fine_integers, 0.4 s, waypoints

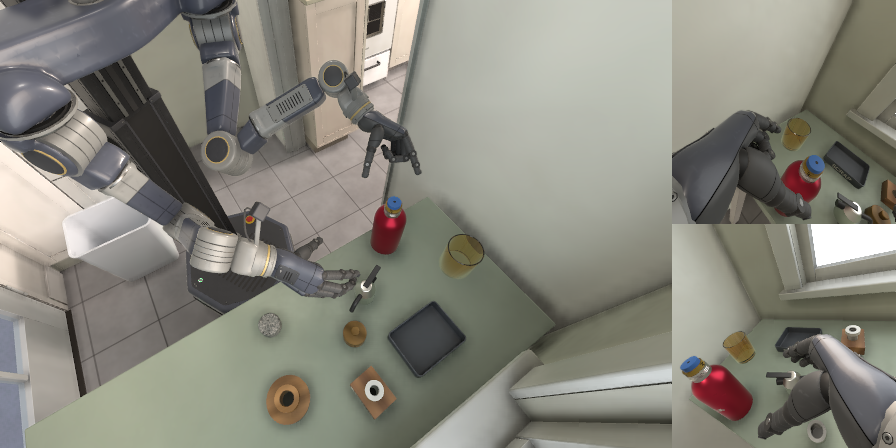R 576 -103 150, 27 77 -58, 94 -33 0, 94, tips 15 -8 124, 21 101 126, 4 102 125, -13 102 122, -28 101 104. L 599 120 210, 43 -67 -61, -84 -54 0, 71, tips 15 12 123, 15 -105 124, 6 -43 77, -10 -40 66, -21 -39 60. Camera 717 -346 736, -26 46 -85, 88 48 -1
57602,-10280,15013,-19654,-13882,-10033,9447,1498,-811,12427,2091,10083,12578,378,10189,12541,-1285,10157,12182,-2802,10102,10408,59889,11961,20962,21803,-11955,10813,7143,1509,1220,12287,1545,-10499,12388,624,-4347,7738,-973,-4038,6618,-2115,-3885,5957

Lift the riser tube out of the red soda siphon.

57601,-10284,15018,-19652,-13880,-10034,9442,1482,-841,12417,2082,10081,12549,386,10240,12528,-1276,10091,12164,-2803,10115,10401,60382,11222,20398,21814,-11980,10789,6583,1508,628,12383,1544,-10000,12487,601,-4380,7450,-977,-4053,6665,-2091,-3878,5962
